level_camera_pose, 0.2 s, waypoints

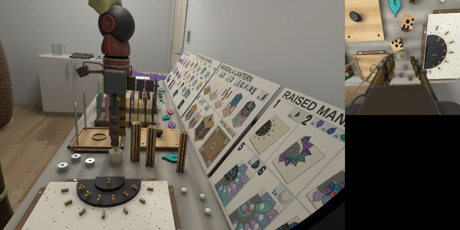R -131 270 553, 0 100 0, 13 0 -99, 50. Base. Camera 359, 3 34 94, 100 -9 0
R467567388500600500513500401050 B500500500

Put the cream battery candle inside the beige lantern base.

R467572389
